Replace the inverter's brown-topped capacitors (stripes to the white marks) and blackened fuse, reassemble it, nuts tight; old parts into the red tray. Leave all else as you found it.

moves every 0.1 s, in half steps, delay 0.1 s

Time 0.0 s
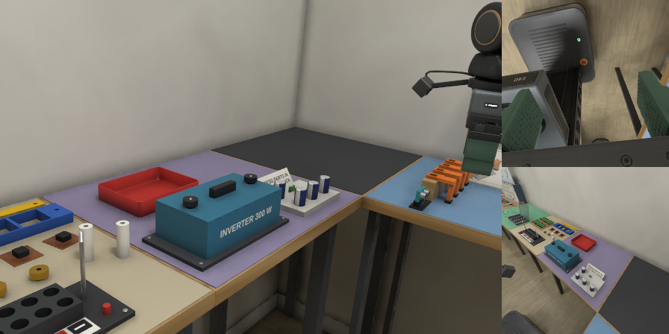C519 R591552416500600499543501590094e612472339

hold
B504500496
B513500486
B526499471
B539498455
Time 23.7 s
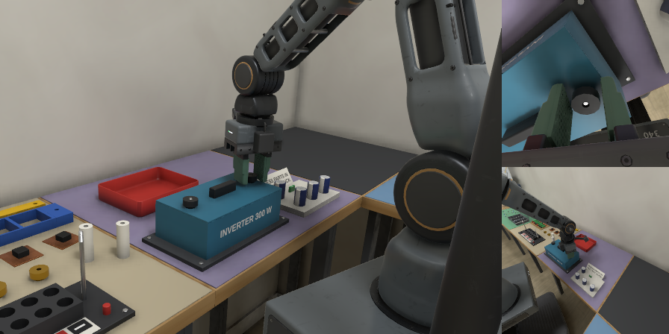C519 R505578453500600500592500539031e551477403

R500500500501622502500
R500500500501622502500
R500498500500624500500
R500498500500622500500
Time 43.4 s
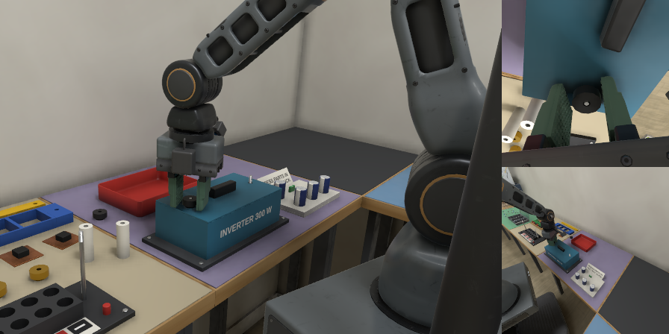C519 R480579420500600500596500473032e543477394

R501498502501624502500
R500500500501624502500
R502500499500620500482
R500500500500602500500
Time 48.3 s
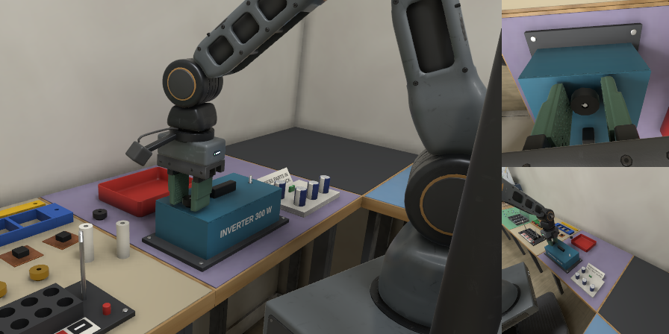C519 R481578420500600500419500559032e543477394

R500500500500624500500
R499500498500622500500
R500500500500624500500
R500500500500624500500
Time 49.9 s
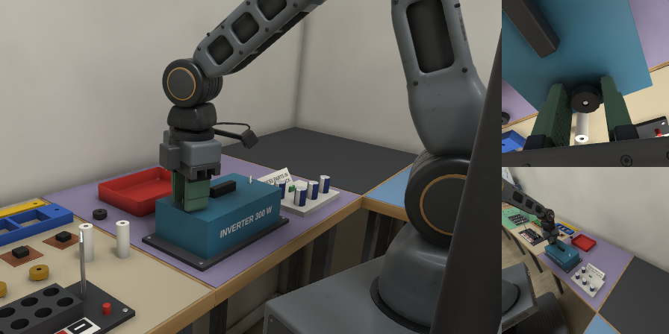C519 R481578420500600500550500413032e543477394

R500500500498600501500
R500500500500572500500
R500500500500514500500
R500500500500460500500
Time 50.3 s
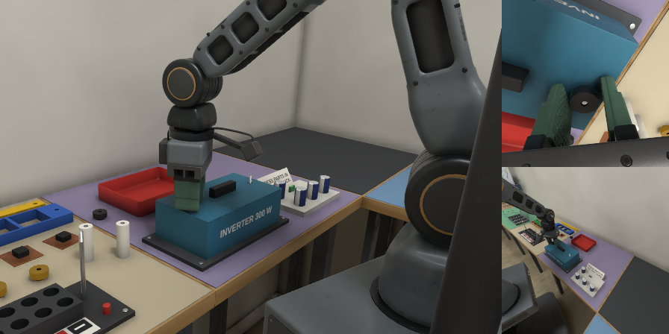C519 R481578420500600500489500401028e543477394

R500500500500416500500
R500500500500388500500
R500500500500380500500
R500500500500378500500
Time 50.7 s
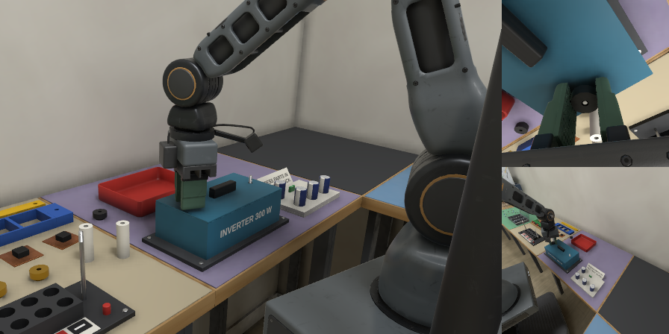C519 R481578420500600500550500414023e543477394

R500500500502376499500
R500500500502376499500
R498500501502376499500
R498500501502376499500
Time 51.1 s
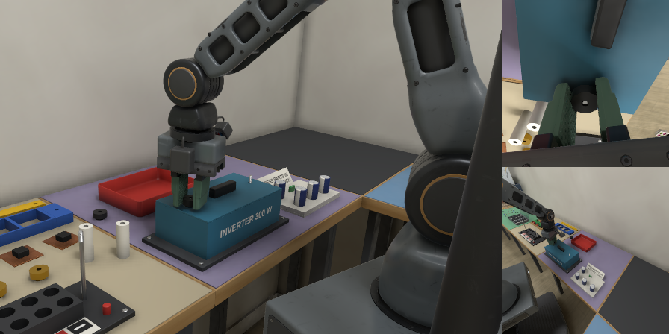C519 R481578420500600500599500485023e543477394

R498500501502376499500
R498500501502376499500
R498500501502376499500
R497500502502378499500
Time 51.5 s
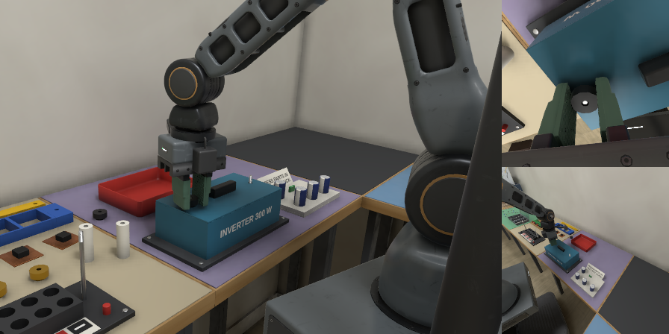C519 R481578420500600500573501568023e544477394

R496500500502378499500
R496500500502376499500
R496500500502376499500
R496500500502376499500
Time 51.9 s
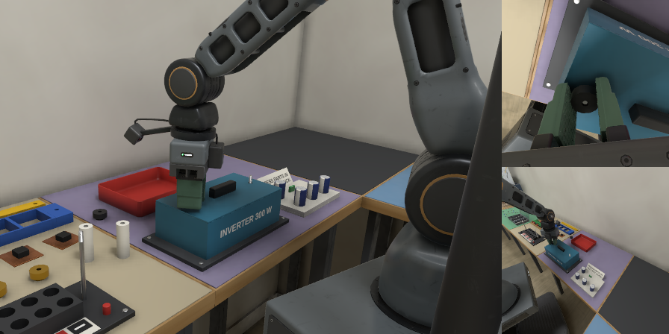C519 R481578420500600499494501600023e544477394

R496500498502376499500
R496500498503376501500
R496500498501378502500
R496500498500376500500
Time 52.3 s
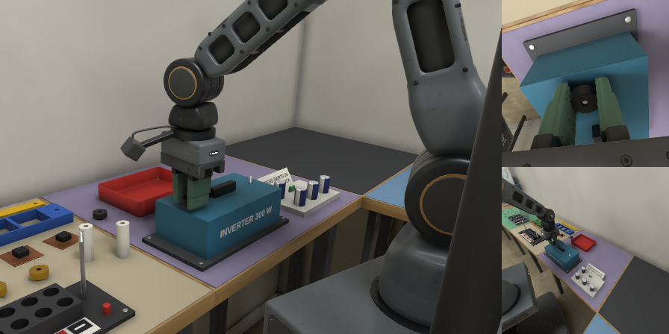C519 R481578420500600500419500558023e543477394

R496500498500376500500
R498500497500378500500
R498500497500378500500
R498500497500382500510
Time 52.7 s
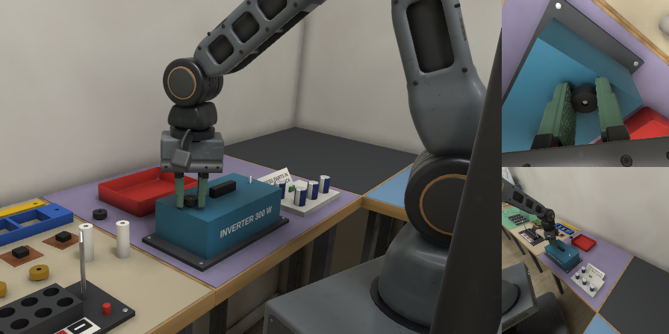C519 R481578420500600500404500473023e543477394

R498500497500400500509
R499500498500424500500
R500500500500456500500
hold
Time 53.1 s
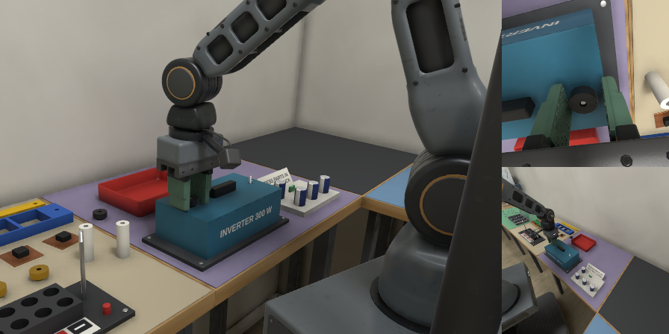C519 R480578420500600500440500420032e543477394

hold
hold
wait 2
R500500500500526500500
R500500500500558500500
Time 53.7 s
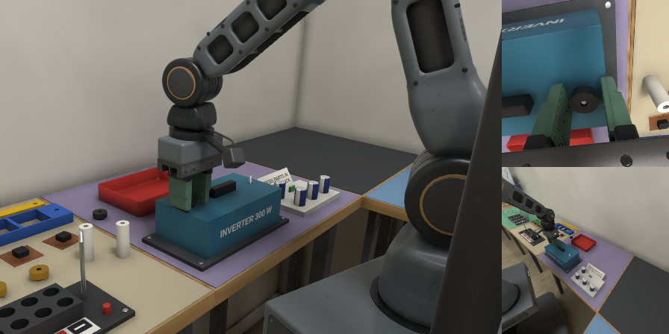C519 R481578420500600500442500418032e543477394

R500500500500588500500
R500500500501610502500
R500500500501620502500
R502500499500622500500
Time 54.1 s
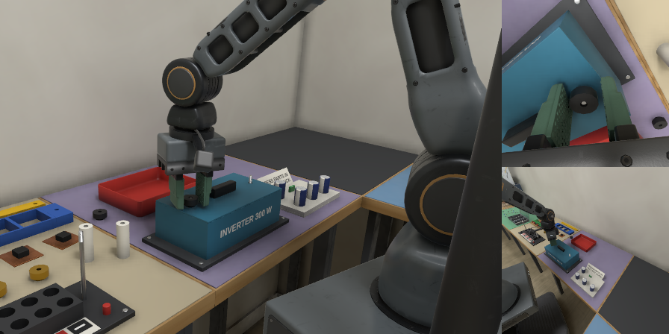C519 R481578420500600500407500464032e543477394

R500500500500624500500
R500500500500622500500
R500500500498624501500
R500500500498622501500
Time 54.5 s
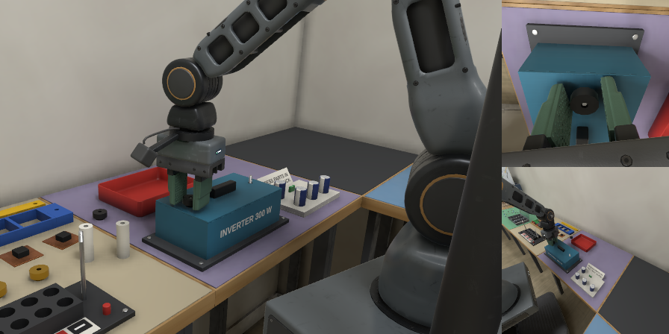C519 R481578420500600500413500550032e543477394

R500500500500622500500
R500500500500622500500
R500500500501622502500
R500500500501624502500
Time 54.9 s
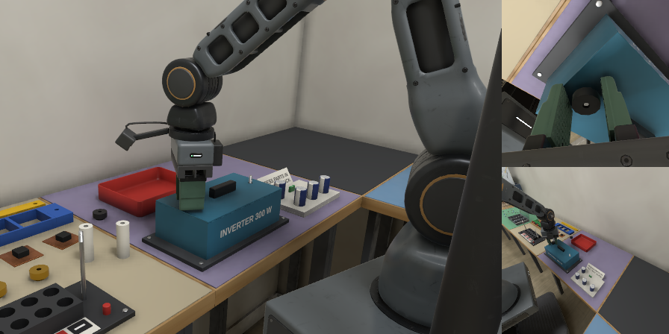C519 R481578420500600500483500599032e543477394

R500498500500622500500
R500500500498622501500
R501500502498624501500
R500500500500622500500
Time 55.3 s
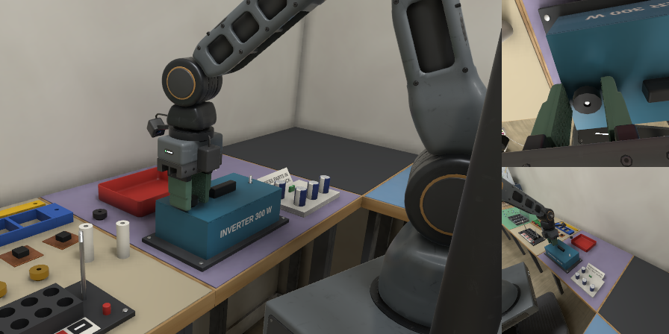C519 R480578420500600500567500575032e543477394

R500500500500624500500
R500500500501622502500
R501500502501622502500
R500500500498622501500
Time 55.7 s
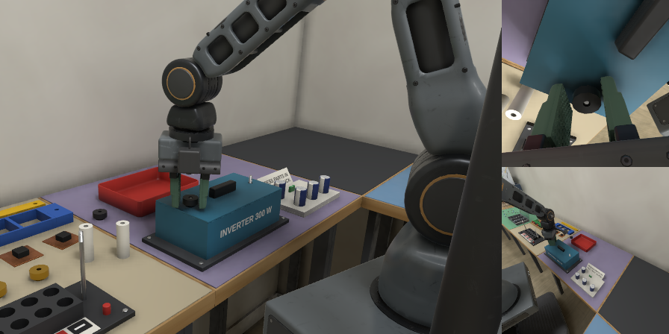C519 R481578420500600500600500495032e543477394

R500500500498624501500
R500500500500624500500
R500500500500622500500
R500500500501618502482
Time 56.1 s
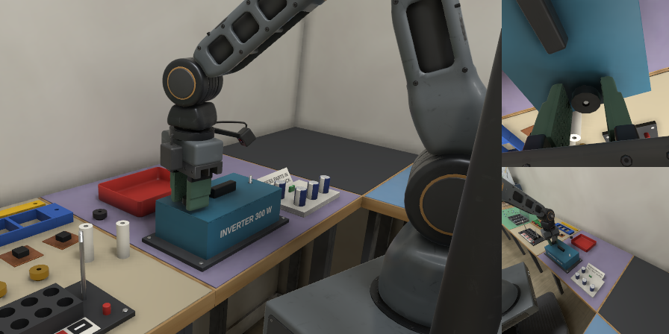C519 R481578420500600500567500426032e543477394

R500500500501600502500
R500498500500572500500
R500500500500516500500
R500500500500460500500
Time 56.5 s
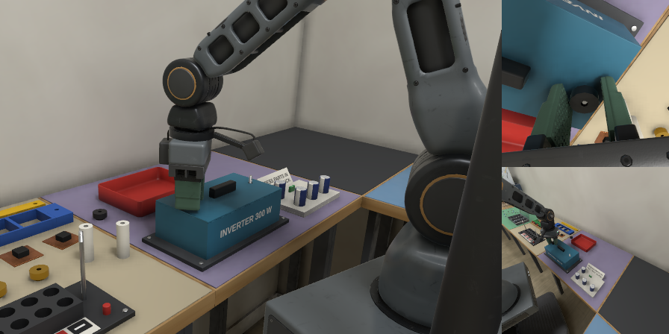C519 R481578420500600500497500400032e543477394

R502500499500416500500
R502500499500390500500
R500500500500380500500
R500500500501378497500
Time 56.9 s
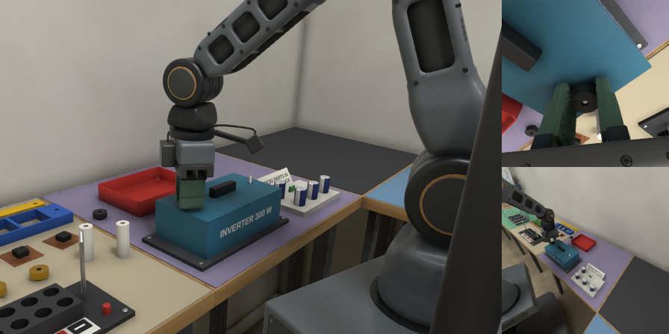C519 R481578420500600500541500409023e544477394

R500500500502378499500
R500500500502376499500
R498500501502378499500
R498500501502378499500
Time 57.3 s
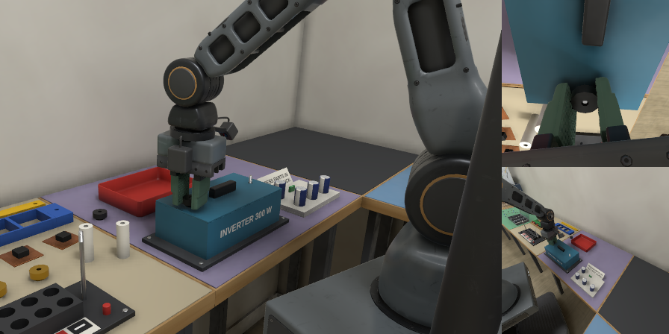C519 R481578420500600500597500475023e544477394

R498500501502376499500
R498500501502376499500
R497500502502378499500
R497500502502378499500
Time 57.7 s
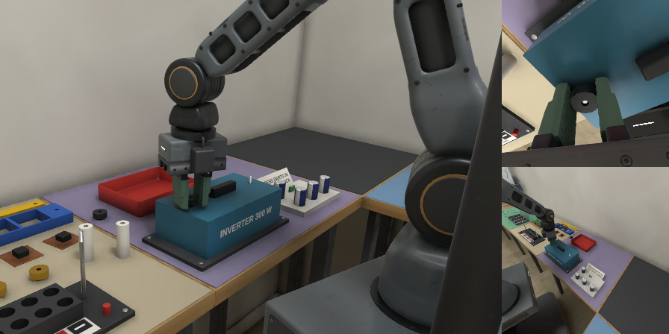C519 R481578420499600500581501559023e544477394

R496500500502376499500
R496500500502376499500
R496500500502376499500
R496500500503378501500
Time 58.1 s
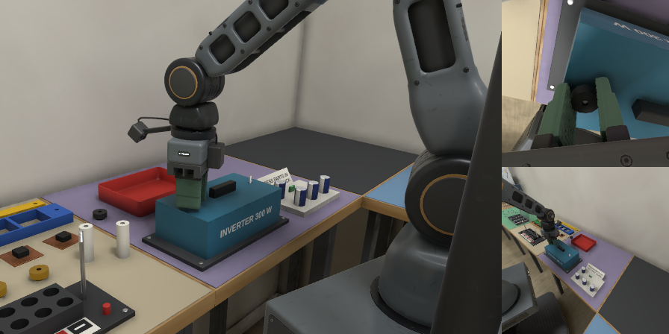C519 R481578420500600499516501599023e544477394

R494500499503378501500
R496500498502378499500
R496500498500376500500
R496500498500376500500
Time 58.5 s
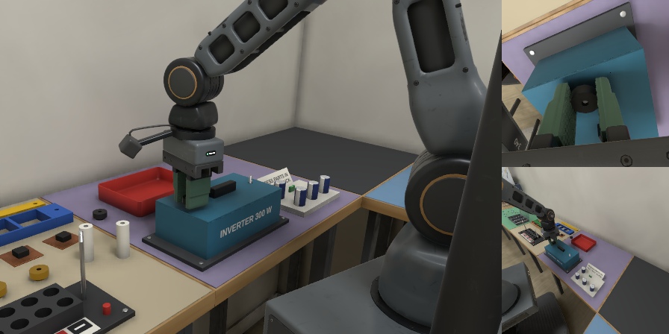C519 R481578420501600500426501567023e543477394

R496500498500378500500
R498500497500378500500
R498500497500376500500
R498500497500380500510
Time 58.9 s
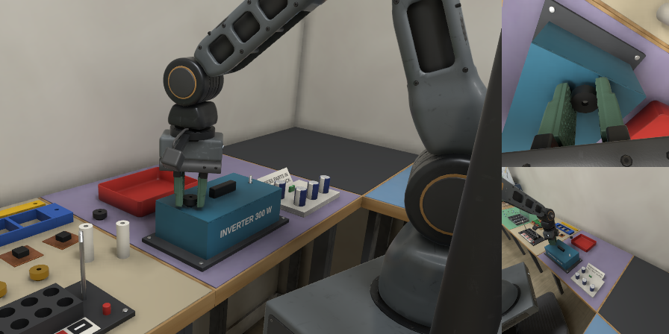C519 R481578420500600500401500485023e543477394

R498500497500398500509
R501500497500424500500
R501500497502456499500
hold
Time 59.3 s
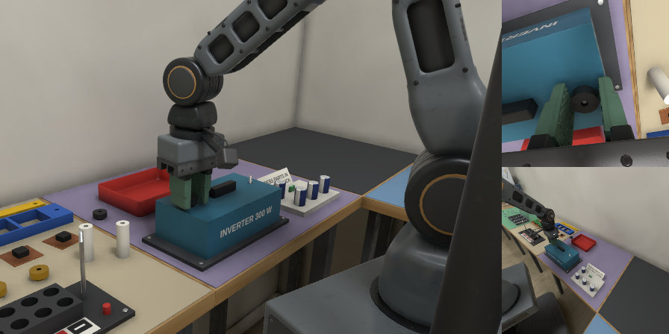C519 R481578420500600500437500422031e544477394

hold
hold
hold
hold
R500500500498524501500
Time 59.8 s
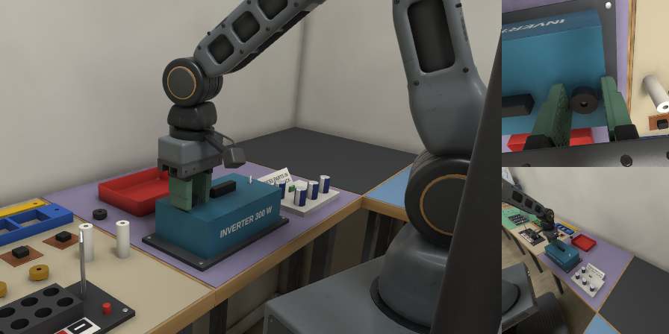C519 R481578420500600500442500418032e544477394

R500500500498552501500
R500500500500582500500
R500500500500602500500
R500500500500610500500
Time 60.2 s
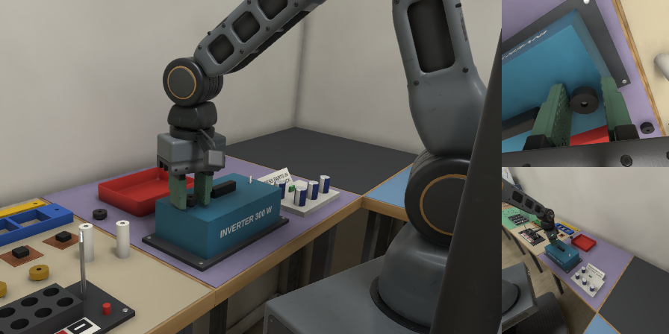C519 R481578420500600500418500443032e544477394

R500500500500610500500
R500500500500612500500
R500500500501612502500
R500500500501614502500
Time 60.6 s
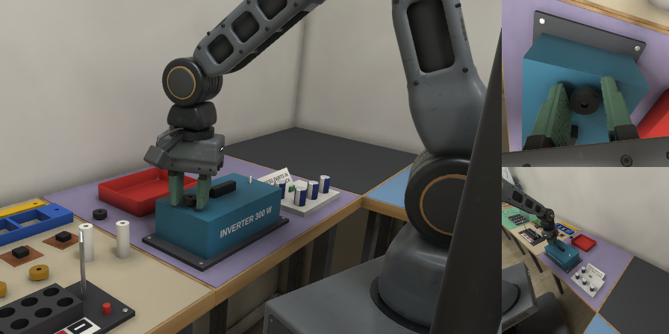C519 R481578420500600500402500518032e543477394

R500500500498612501500
R500500500498612501500
R500500500500612500500
R500498500500610500500
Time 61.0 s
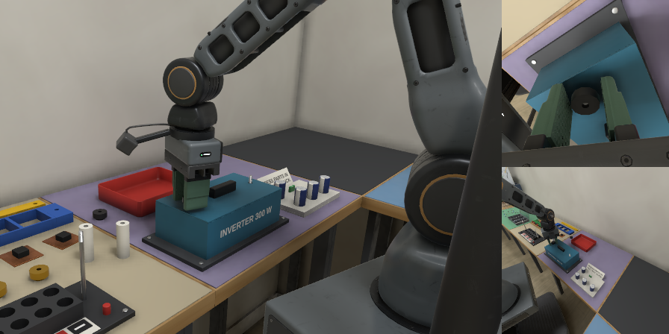C519 R481578420500600500447500585032e544477394

R500500500500612500500
R500500500500612500500
R500500500500610500500
R500500500499612503500
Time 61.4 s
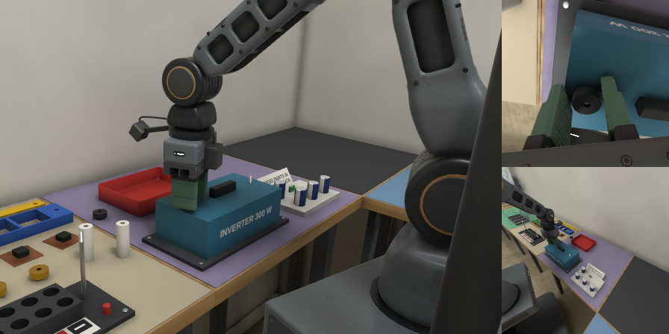C519 R481578420500600500524500597032e543477394

R501500502499608503482
R500500500500592500500
R500500500500566500500
R500500500500512500500
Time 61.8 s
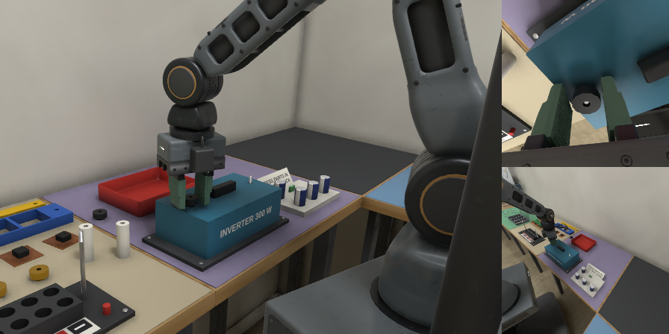C519 R481578420500600500585500553032e544477394

R500498500500462500500
R497498499500422500500
R497498499500400500500
R497498499500388500500
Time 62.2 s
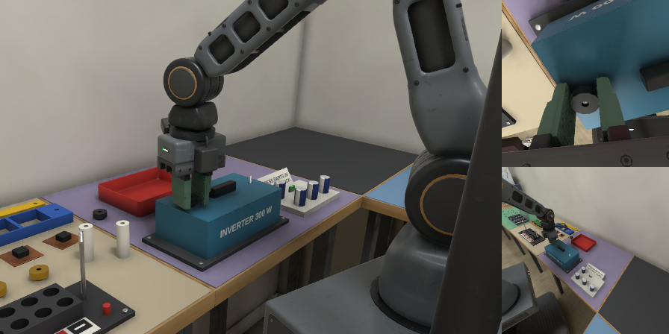C519 R481578420500600500568500574024e544477394

R497498499500386500500
R497498499500386500500
R497496499502386499500
R497496499502388499500
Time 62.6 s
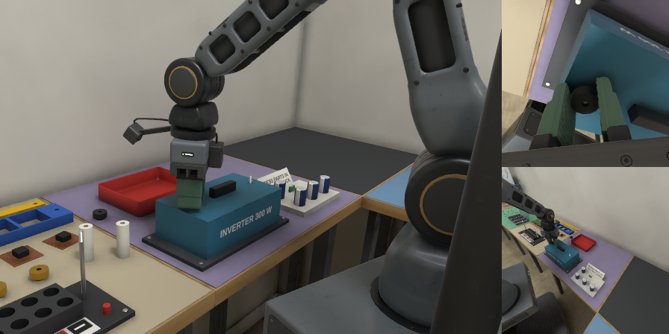C519 R481578420500600500503500600024e544477394

R497496499502388499500
R497496499502384499500
R497496499502386499500
R497496499500386500500
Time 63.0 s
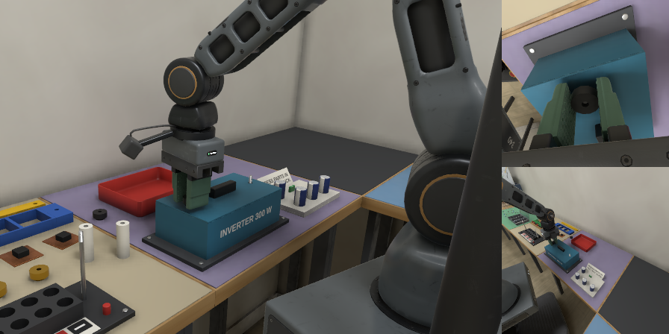C519 R481578420500600500423500564024e544477394

R497496499500386500500
R499494498500386500500
R498494497500384500500
R499494498500384500500
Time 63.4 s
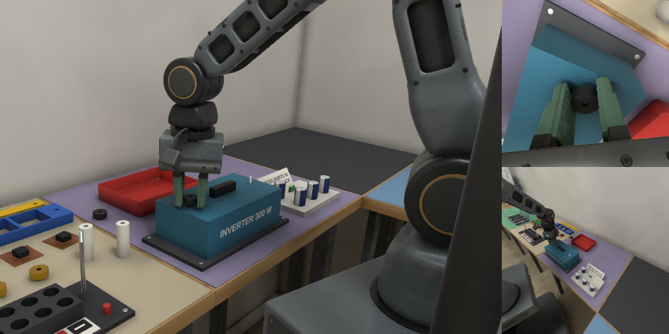C519 R481578420500600500401500488024e544477394

R499494498502390499500
R499498498502408499500
R499500498500430500500
R499500498498462501500
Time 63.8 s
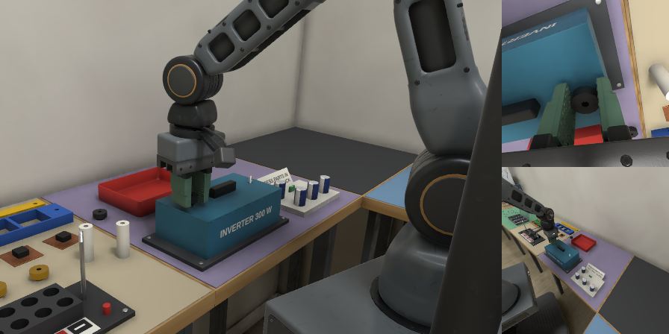C519 R481577420500600501429501429024e544477394

hold
R500500500500498500500
hold
R500496500500502500500
R496480500500506500500
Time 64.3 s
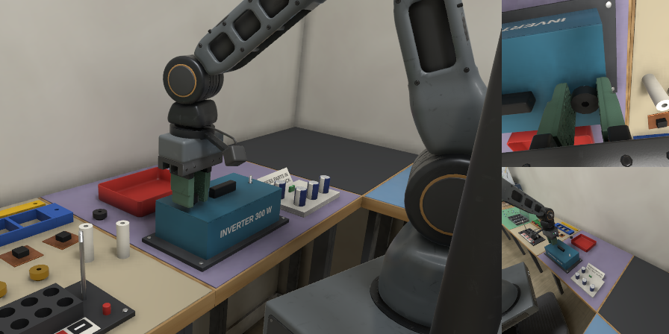C519 R481577420500600500443500418024e544477394

R486466504500512500500
R456464516500528500500
R425478531500544500500
R402510540500554500500
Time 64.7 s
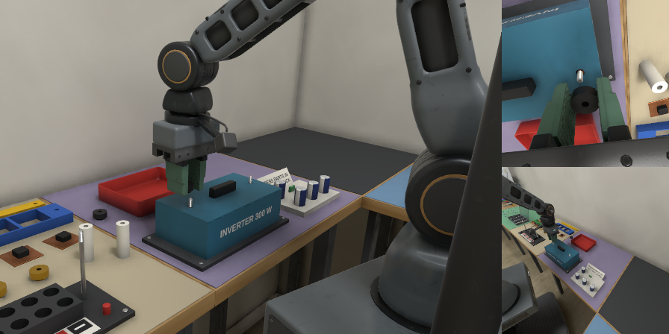C519 R479573420500600500437500422024e543477394

R396540541500560500500
R407570537501562502500
R425588531501558502500
R451590519499550503500
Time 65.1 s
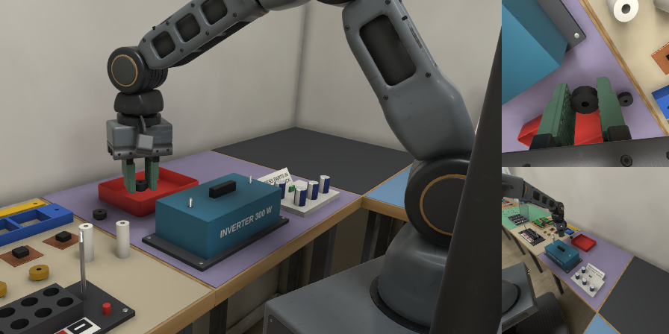C519 R456579429501600500409501458024e525487401

R471584511499540503500
R489562505501524502500
R498538501501508502510
R500518500
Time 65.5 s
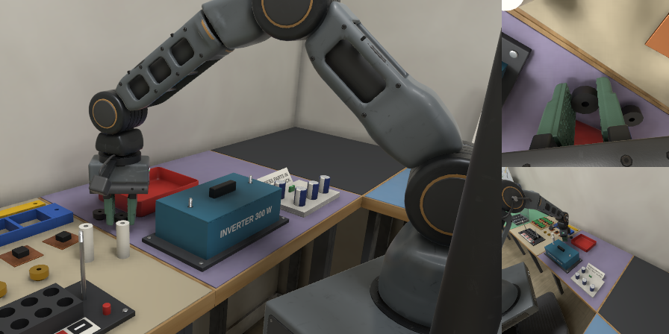C519 R449595432500600500401500485024e514498405

R501506502500500500500
hold
R500500500
hold
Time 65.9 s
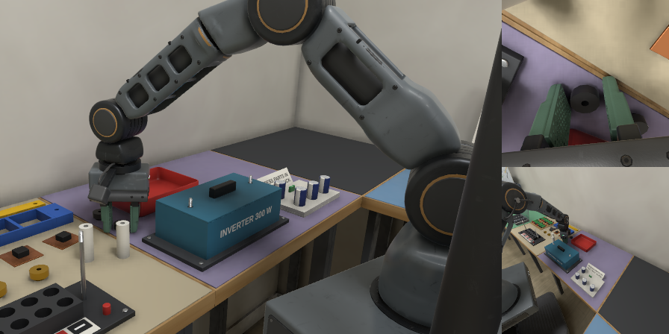C519 R449598432500600500401500486034e513499406

hold
hold
R503482501500502500500
R507460500500506500496
R522430501500522500500
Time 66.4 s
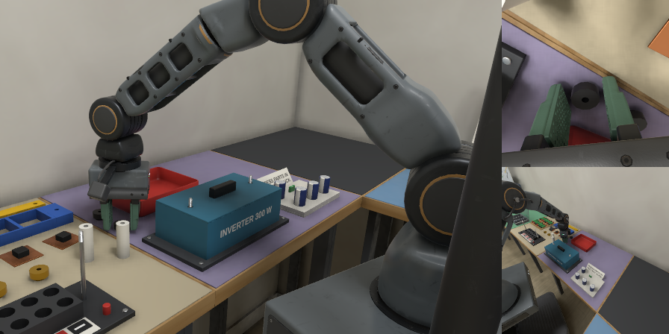C519 R449595432500600500401500487034e514498405

R542412502500538500500
R567408505500546500500
R588422504500548500500
R605438505500550500500
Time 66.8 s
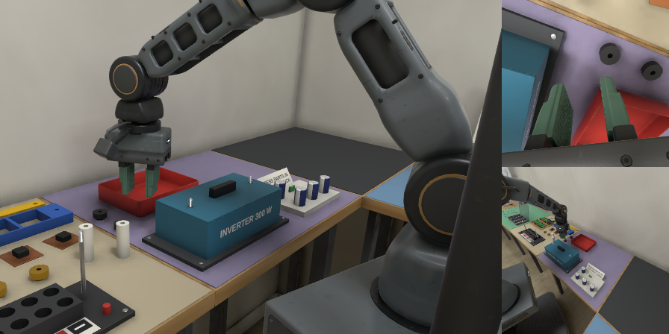C519 R460578433500600500401500513030e525488403

R613452507500550500500
R615474506499548498500
R607494506499546498500
R581526506499536498500
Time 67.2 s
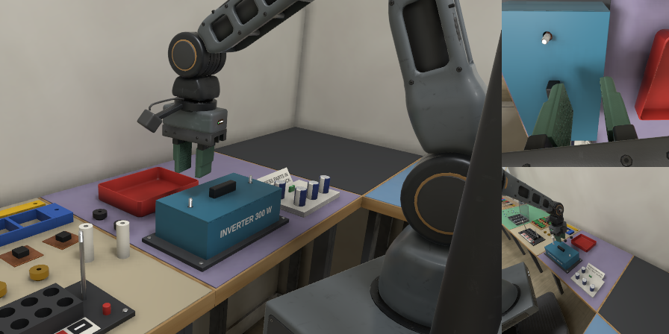C519 R480570434499600500410499543030e544477397

R547548504499522498500
R520550502499510498500
R506534501500504500470
R502516499
